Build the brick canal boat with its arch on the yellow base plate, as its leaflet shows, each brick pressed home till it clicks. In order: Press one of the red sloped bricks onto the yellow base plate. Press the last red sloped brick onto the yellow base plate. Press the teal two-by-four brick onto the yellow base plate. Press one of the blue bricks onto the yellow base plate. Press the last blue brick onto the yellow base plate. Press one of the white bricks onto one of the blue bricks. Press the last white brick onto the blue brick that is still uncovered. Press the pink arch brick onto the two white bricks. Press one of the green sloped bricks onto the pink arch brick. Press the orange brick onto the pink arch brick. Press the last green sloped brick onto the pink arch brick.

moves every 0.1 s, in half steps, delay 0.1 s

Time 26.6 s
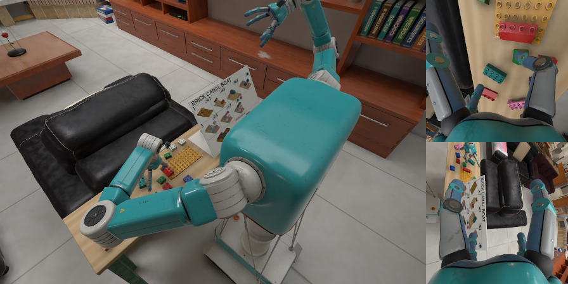C548 R540587479419555479476501597126t500427623i572500623m500572623r428500623e626616494 L431694389477595522597520515080t500547623i596500608m500454623r403500608e429638308

L471496479516438488500
L473496480515438490500
L473496480514440488500e510518483
L473496480514440488500
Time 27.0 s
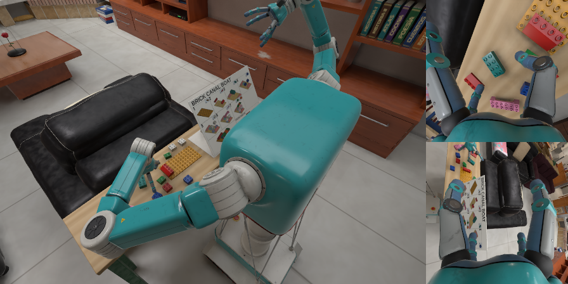C548 R540587479419555479476501597126t500427623i572500623m500572623r428500623e626616494 L424694385475594522580508559080t500547623i596500608m500454623r403500608e431640302

L473496480515438490500
L473496480515438490500
L473496480515440490500
L473496480513440491500
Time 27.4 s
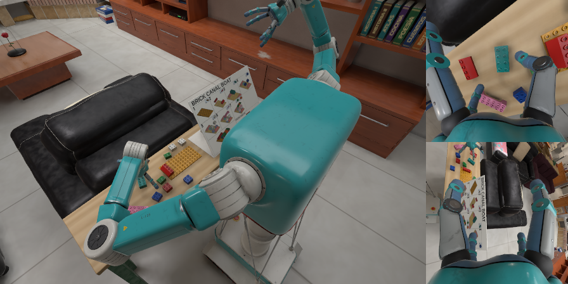C548 R540587479419555479476501597126t500427623i572500623m500572623r428500623e626616494 L418694381474594520545494589080t500547623i596500608m500454623r403500608e433643298

L471496479511438492500
L469496478513438491500
L468496476513440491500
L467496474514440492500
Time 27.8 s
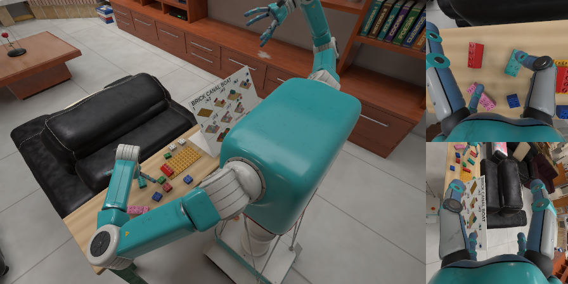C548 R540587479419555479476501597126t500427623i572500623m500572623r428500623e626616494 L412694376472595516500483599080t500547623i596500608m500454623r403500608e435645296

L464496474517438496500
L460496472517442496500
L464496474517454496500
L472496478513468498500
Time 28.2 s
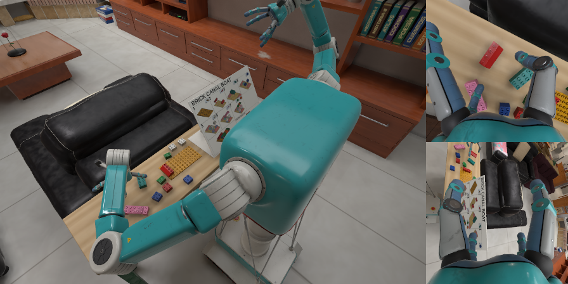C548 R540587479419555479476501597126t500427623i572500623m500572623r428500623e626616494 L403693370470594514458473586080t500547623i596500608m500454623r403500608e436647293

L485496489507482500500e507508493
L495494496e504508499
hold
hold
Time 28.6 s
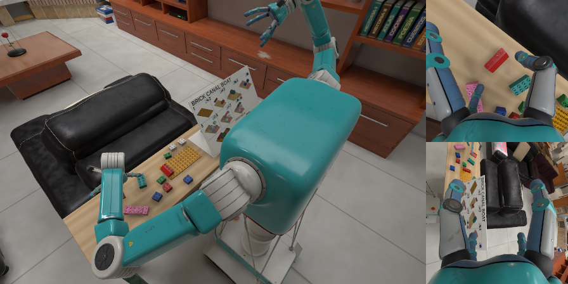C548 R540587479419555479476501597126t500427623i572500623m500572623r428500623e626616494 L400693368468594515448469579080t500547623i596500608m500454623r403500608e438649291

Li500500501m500499500
Lt500504501i497500503m500496501r503500503
Lt500511502i489500508m500487501r511500508
Lt500519502i481500513m500479501r519500513
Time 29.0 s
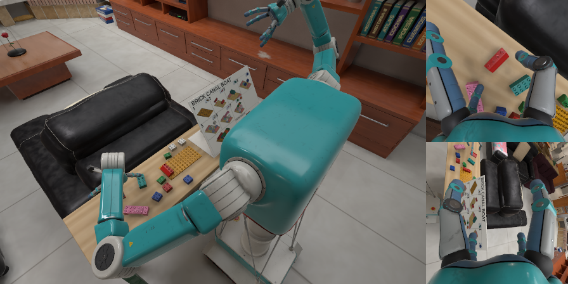C548 R540587479419555479476501597126t500427623i572500623m500572623r428500623e626616494 L400693368468594515448469580081t500548623i596500608m500453624r404500609e438649291

Lt500519500i480500512m500478499r520500512
Lt500516498i485500508r515500508
Lt500508498
hold
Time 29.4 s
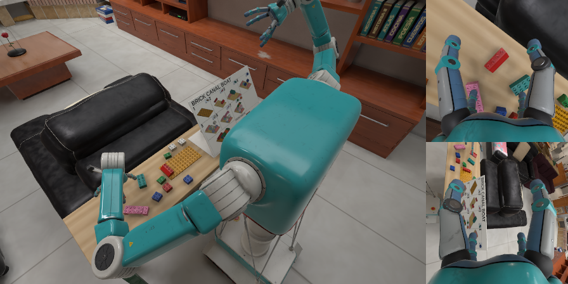C548 R540587479419555479476501597126t500427623i572500623m500572623r428500623e626616494 L400693368468594515448469580126t500571624i575500622m500429624r425500622e438649291

hold
L495508503497502490500t500495500i495500501m500503500r505500500
L487518506494502477500t500488500i487500501m500511500r512500500
L484520509492502471500t500488500m500511500r511500500
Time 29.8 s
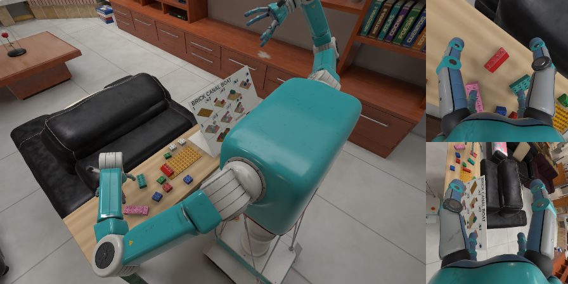C548 R541587479419555479476501597126t500427623i572500623m500572623r428500623e626616494 L400694368471595515447472580126t500572623i572500623m500429624r428500623e437649292

L487518509494504470500t500490499i489500499m500510499r511500499
L489518505494504470500t500494499i490500499m500510499r511500499
L491520504494502470500t500495500i490500500m500510500r511500500
L493526505496502473500t500495500i490500500m500511500r510500500
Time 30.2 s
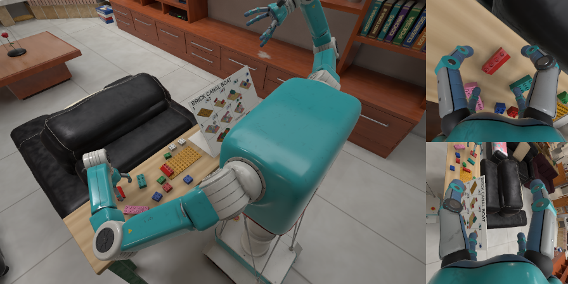C548 R540587479419555479476501597126t500427623i572500623m500572623r428500623e626616494 L397700370493599509445488583102t500558623i557500623m500442623r443500623e435649301

L497534502496502481500t500494500i495500500m500505500r506500500
L498532501497502490500t500493500i496500500m500504500r504500500
L500526500t500499500
Lt500496500i487500499m500513499r513500499
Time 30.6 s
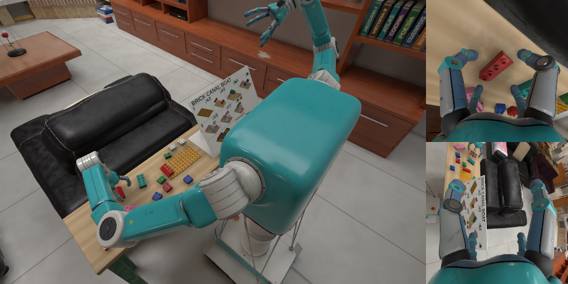C548 R540587479419555479476501597126t500427623i572500623m500572623r428500623e626616494 L396708371509599506445500584085t500550623i549500623m500451623r452500623e434650309

L502502499t500499500i498500500m500502500r501500500
Lt500498500i497500500m500503500r502500500
Lt500498500i505500500m500496500r495500500
Lt500496500i495500500m500505500r505500500
